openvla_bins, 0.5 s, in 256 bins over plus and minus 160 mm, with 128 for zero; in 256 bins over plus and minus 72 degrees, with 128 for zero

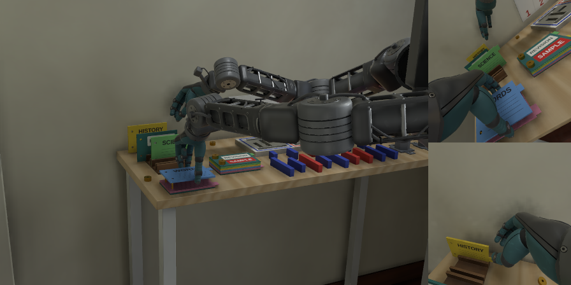R -114 -85 1669, -53 83 18, -35 -40 85, 22, tips 15 28 124, 23 65 125, 6 65 125, -10 40 66. L -61 77 1417, -7 95 31, 40 31 -86, 81, tips 14 2 125, 24 -93 126, 6 -93 125, -10 -43 56. Base. Camera 541, 2 -95 -30

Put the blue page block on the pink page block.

97 153 133 128 127 128 60 128 128 128 128 128 128 128 128 128 128 128 128 127 132 129 128 129 128 173 128 126 127 128 129 127 128 129 127 128 128 128 128 128 128
